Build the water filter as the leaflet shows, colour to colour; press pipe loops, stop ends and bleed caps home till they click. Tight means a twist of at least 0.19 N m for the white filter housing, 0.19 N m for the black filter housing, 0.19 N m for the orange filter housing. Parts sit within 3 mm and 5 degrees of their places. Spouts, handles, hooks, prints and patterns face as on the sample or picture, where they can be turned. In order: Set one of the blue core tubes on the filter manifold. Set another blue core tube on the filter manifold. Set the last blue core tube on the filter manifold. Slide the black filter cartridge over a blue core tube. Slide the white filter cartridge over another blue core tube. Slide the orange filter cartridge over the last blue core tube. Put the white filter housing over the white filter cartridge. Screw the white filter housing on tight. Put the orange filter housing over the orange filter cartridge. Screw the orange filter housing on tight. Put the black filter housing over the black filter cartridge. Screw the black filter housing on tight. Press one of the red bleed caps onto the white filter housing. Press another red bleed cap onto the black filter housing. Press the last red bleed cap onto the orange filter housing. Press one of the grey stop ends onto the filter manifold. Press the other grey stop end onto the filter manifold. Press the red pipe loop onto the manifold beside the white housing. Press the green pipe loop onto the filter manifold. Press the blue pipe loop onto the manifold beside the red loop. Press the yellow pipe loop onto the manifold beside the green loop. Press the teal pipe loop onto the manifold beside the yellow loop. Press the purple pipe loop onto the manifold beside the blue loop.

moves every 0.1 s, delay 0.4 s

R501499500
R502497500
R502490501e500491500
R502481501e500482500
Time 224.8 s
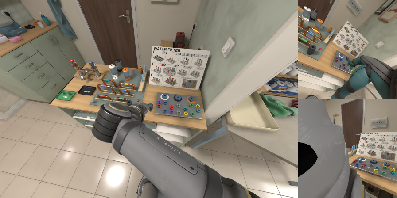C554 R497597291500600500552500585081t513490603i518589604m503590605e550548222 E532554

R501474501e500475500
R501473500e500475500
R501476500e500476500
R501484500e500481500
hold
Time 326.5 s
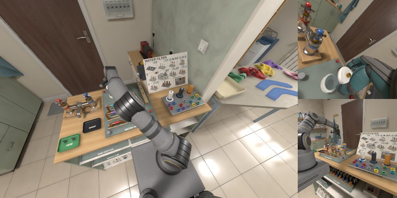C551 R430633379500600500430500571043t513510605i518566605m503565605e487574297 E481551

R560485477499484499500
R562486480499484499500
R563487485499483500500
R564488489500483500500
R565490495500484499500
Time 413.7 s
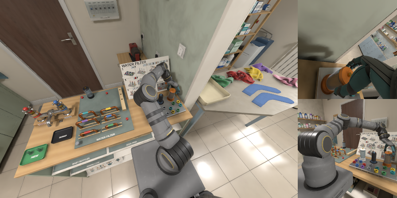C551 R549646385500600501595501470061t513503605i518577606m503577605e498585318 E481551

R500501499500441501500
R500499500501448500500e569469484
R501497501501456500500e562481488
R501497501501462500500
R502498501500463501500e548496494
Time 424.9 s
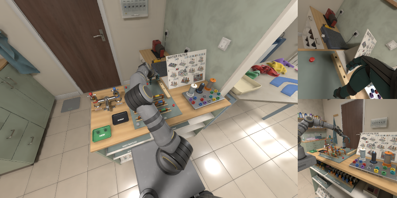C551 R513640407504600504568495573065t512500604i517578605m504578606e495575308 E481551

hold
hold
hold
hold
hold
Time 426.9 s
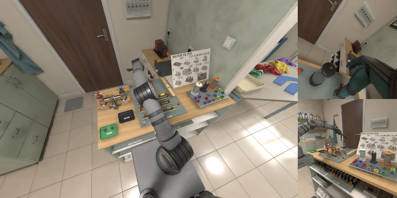C551 R483637424501600508511491599065t512500604i517578605m504578606e500581317 E481551

R498504501501497501500
R500500500
hold
hold
R502504499499500500500
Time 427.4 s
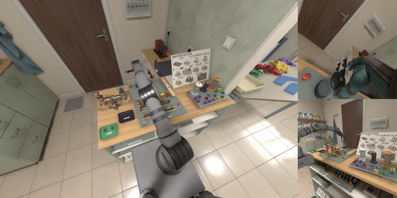C551 R475642428499599510492490599065t512500604i517578605m504578606e503590323 E481551

R503508499
R502511499
R501511500
R500511500
R501510500
R501510500
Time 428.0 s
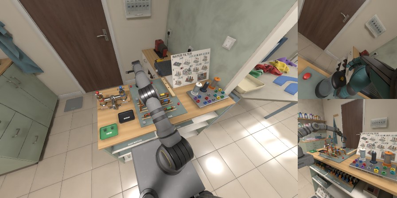C551 R476644428499600509491491599065t512500604i517578605m504578606e503590323 E481551

R501509500
hold
hold
hold
Rt501504500i500497500m500498500
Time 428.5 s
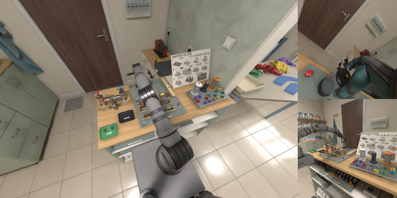C551 R476649428499600509491491599065t512500604i517578605m504578606e503591324 E481551

Rt501506500i500495500m500495500
Ri500495500
Rt500506500i500495500m500495500
Rt500505500i500495500m500495500
Rt500505500i500495500m500495500
Rt500505500i500495500m500495500
Rt500505500i500495500m500495500
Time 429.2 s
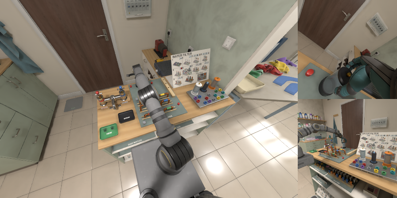C551 R476650428499600509491491599056t513505604i517574605m504574606e503592324 E481551

Rt500499500i501500500m500494499
Rt500501500i500499500m500499499
Rt500508500i500496500m500499500
Rt501516498i500491499m500498499
Rt501518498i500489499m500495499
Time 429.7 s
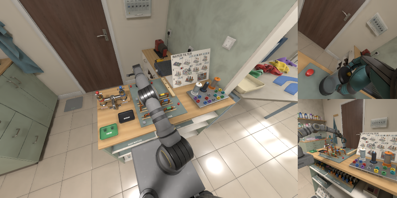C551 R476650428499600509491491599045t513510604i517568605m504568606e503592324 E481551

Rm500494499
Rt501517497i499488498m500493499
hold
hold
hold
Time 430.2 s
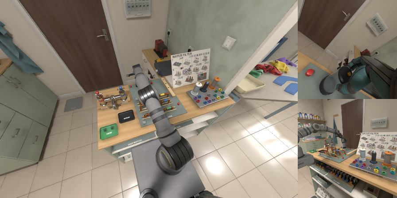C551 R476650428499600509491491599043t513512604i518567605m503567605e503592324 E481551

hold
R501498500
R501495499
R503487498
R508477495
R519466488
R529460480
R537458474
R540460472
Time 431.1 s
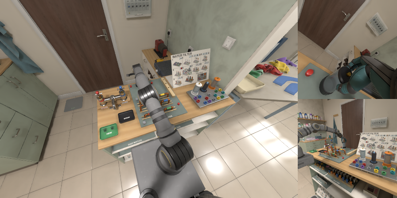C551 R476647428499600509491490599043t513511604i518567605m503566605e503589323 E481551

R543462471
R544465470
R543470471
R539476473
R531486479
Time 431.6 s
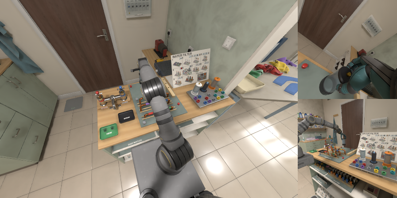C551 R489632419499600510491490599043t513511604i518567605m503566605e509571314 E481551

R523496485
R513501492
hold
hold
hold
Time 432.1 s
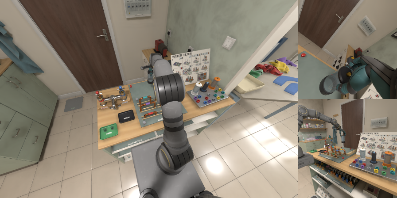C551 R508619406499600510491490599043t513511604i518567605m503566605e520557300 E481551

hold
B500495500
B500485500
B500474500
B500463500
B501454501
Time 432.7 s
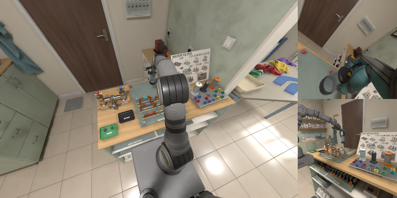C551 R510620405499600509491490599043t513511604i518567605m503566605e521556299 E481551

B501446501
B501440501
B500435500
B500431500
B500429500
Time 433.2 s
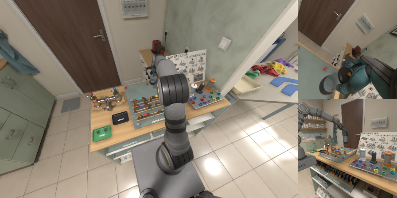C551 R511619405499600510491490599043t513511604i518567605m503566605e522556299 E481551

B501430501
B501432501
B501436501
B500441501
B500448500
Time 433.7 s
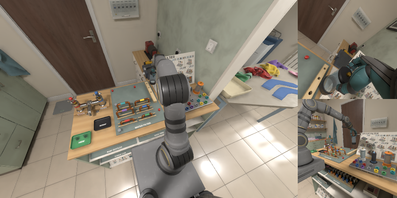C551 R510619405499600509491490599043t513511604i518567605m503566605e521556299 E481551

B500456500
B501465500
B501476501
B500487500
hold
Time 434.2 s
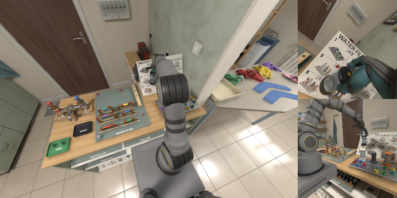C551 R510620405499600509491491599043t513511604i518567605m503566605e522556300 E481551

hold
hold
hold
hold
R508492494
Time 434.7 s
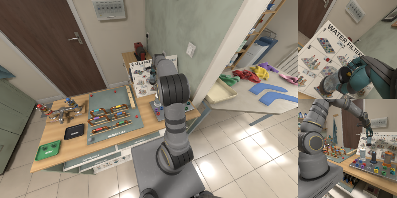C551 R510620405499600509491491599043t513511604i518567605m503566605e521556299 E481551

R518485487
R533483477
R543487470
R549494466
R551498465
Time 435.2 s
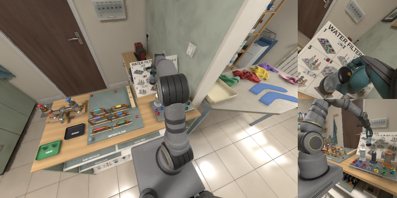C551 R511619404499600509491491599043t513511604i518567605m503566605e521556298 E481551

R548504467500500500500
R543508470
R532513478
R521514485
R510511493
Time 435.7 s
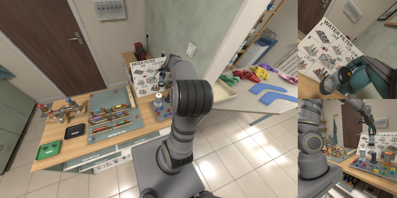C551 R529614392499600510491490599043t513511604i518567605m503566605e530550286 E481551

hold
hold
hold
hold
hold
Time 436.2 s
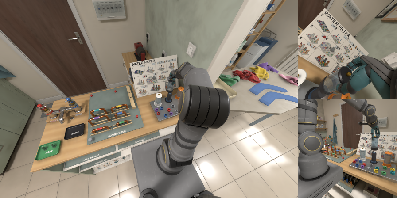C551 R543619382499599510491490599043t513511604i518567605m503566605e533549280 E481551

hold
R499500501
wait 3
R503501497
R506503495499500500500
R506507495
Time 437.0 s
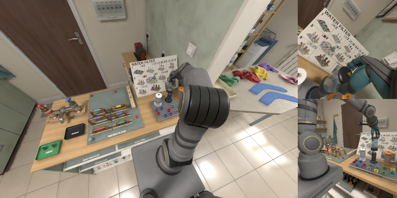C551 R543620382499600510491490599043t513511604i518567605m503566605e533549280 E481551

R503509498
R501512500
R500514500
R500517500
R500520500
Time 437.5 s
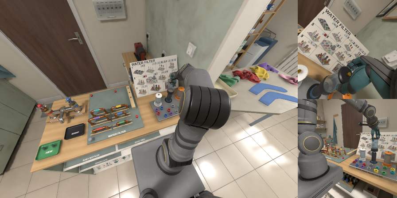C551 R545621380499600509491491599043t513511604i518567605m503566605e533549279 E481551

R500523500t500518497m500495499
R500525501
R500526501
R501524501
R500520500
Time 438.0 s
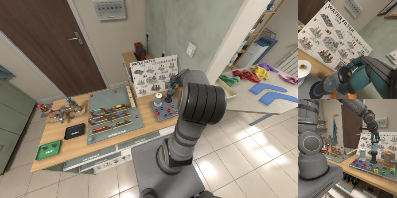C551 R545630380499600509491491599043t513511604i518567605m503566605e533549283 E481551

R500517500
R500512500
R500509500
R500506500
R500505501
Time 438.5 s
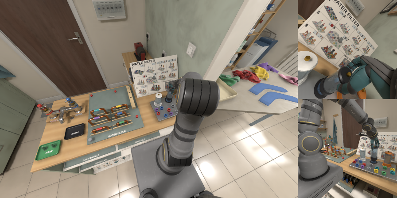C551 R545640380499600509491491599043t512511604i518567605m503566605e533551288 E481551

R500504501
R500503501
hold
hold
R501500500
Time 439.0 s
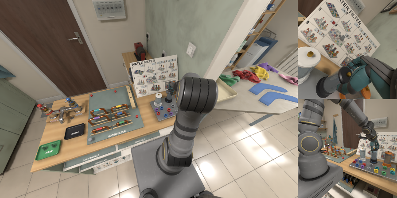C551 R545644380499600509491491599043t512511604i518567605m503566605e533552290 E481551

Rt502517497
hold
Rt502513498i500491499m501496499
Rt500504500i500497500m500499500
Rt500499500i500501500m500501500
Rt500499500
Rt500498500i500502500m500502500
Rt500498500i500502500m500502500
Rt500494500i500505500m500506500
Rt500492500i500507500m500508500
Rm500506500
hold
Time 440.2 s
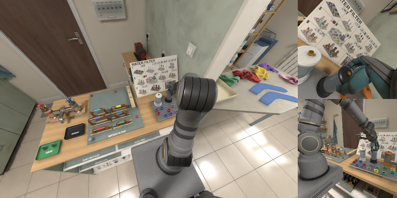C551 R545644380499600509491491599048t512509604i518570605m503569605e534552291 E481551

Rt501499500
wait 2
R499499501497500500500
R499500502495500499500
R499500503493500499500
R500500502493500499500
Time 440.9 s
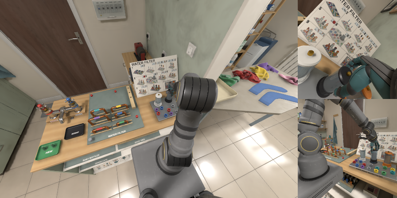C551 R545644380499600509491491599062t512502604i518577605m503576605e534552291 E481551

hold
hold
hold
hold
R500500501500487500500t500501500i500499500m500499500
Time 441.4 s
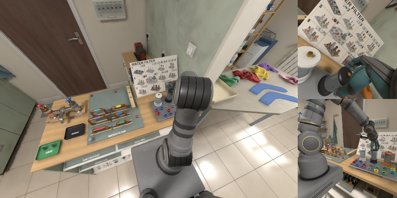C551 R544644381500600501491499600062t513502604i518577605m503576605e532553293 E481551

R501500500500471500500
R502500500500454500500
R501500500500444500500
R500500500500438500500
R501500500500436500500
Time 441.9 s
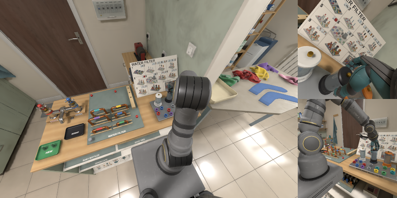C551 R544644381501600500487500599062t513502604i518577605m503576605e532553294 E481551

R501500500500435501500
R501500500499436501500
R500500500499436500500
R501500501500438500500
R500500501500446500500
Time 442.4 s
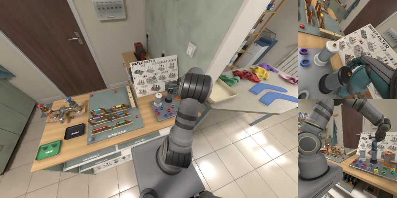C551 R545644381501600501411501546061t513503604i518576605m503576605e542563309 E481551

R500500501500457500500
R500499500500468500500
R500499500500476500500
R499499500499486500500
hold
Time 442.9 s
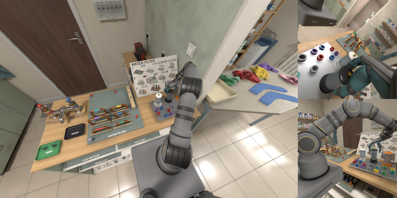C551 R545645381500600501411500454061t513503604i518576605m503576605e545580323 E481551

R500500500500499500500
hold
hold
Rt500503500i500497500m500497500
R500500501500501500500t500505500i500495500m500495500
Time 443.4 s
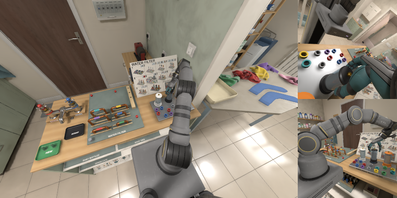C551 R545644381500600500428500431061t513503604i518576605m503576605e544584326 E481551

R500500501500502500500t500505500i500495500m500495500
R500500500500502500500t500505500i500495500m500495500
R500499500500502500500t500505500i500495500m500495500
R500499500500504500500t500505500i499500500m500499500
R501500500500513500500t500505500i500501500e499492496
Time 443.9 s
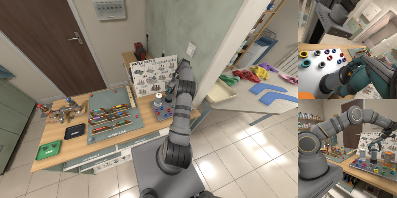C551 R545645381500600501428500431054t513506604i518573605m503572606e544584326 E481551

R501500500500524500500t500504500
R500500500500538500500t500504500
R500499500500549500500i500497500m500498499
R500499499500557500500t501511499i499491500m500495499
R499499499500561500500t502519497i499486499m500493499
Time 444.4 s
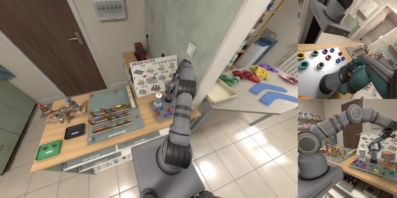C551 R545645381500600500420500439047t513512604i518572605m503571606e544583326 E481551

R499499499500563500500t502520496m500493499
R499499499500564500500t503521495i499486498m500493499
R498500499500564500500t503522495m500493499
R498500500500564500500
R498500500500562500500
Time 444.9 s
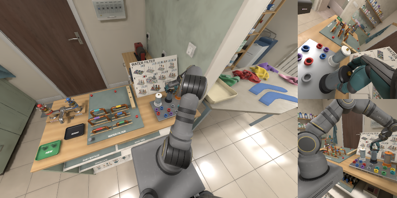C551 R545645381501600500404500528042t512514605i518569606m503568605e543565311 E481551

R498500500500559500500
R498500501500552499500
R498500501500544499500
R498501502500538499500
R498501502500538500500
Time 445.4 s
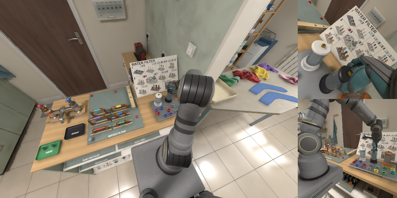C551 R545645380500600499472501596042t512514605i518569605m503568605e534553295 E481551

R499501502499541499500
R499500503499545499500e425527511
R499500503499550498500
R500499504500557498500
R500499504500561498500
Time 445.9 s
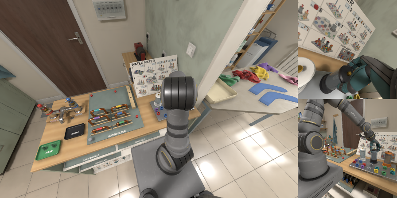C551 R544645380499600499532501595042t512514604i518569605m503568605e523553293 E481551

R500499504499564498500
R501499503499564499500
R501500503499564499500
R501500503499564499500
R502500502498564499500
